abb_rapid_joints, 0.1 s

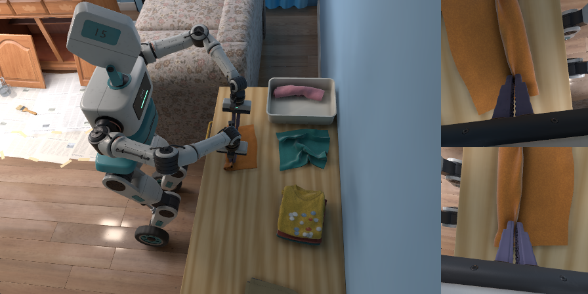R joints 99 22 -117 77 -62 63 -45, 511 -80 32, -10 23 -97, 99 0 -10, 5. L joints 98 26 -116 80 -63 64 -45, 501 93 29, -11 -23 -97, -99 0 12, 4. Torso joints 305. Base. Camera 768 -1082 1493, -18 58 -79, 98 14 -11
T_ROB_R: MoveAbsJ [98.7,22.4,-117.0,77.1,-61.7,63.4,-44.9], vmax, fine, tool0;
T_ROB_R: g_MoveTo 5.0;
T_ROB_L: MoveAbsJ [97.9,25.5,-115.7,79.9,-63.5,64.2,-44.6], vmax, fine, tool0;
T_ROB_L: g_MoveTo 4.4;
Set_torso [304.8];
Set_base [0.0,0.0,0.0];

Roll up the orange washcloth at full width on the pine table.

T_ROB_R: MoveAbsJ [98.7,22.1,-117.0,76.7,-62.0,63.4,-45.3], vmax, fine, tool0;
T_ROB_R: g_MoveTo 22.0;
T_ROB_L: MoveAbsJ [97.8,25.5,-115.7,79.9,-63.6,64.1,-44.6], vmax, fine, tool0;
T_ROB_L: g_MoveTo 5.0;
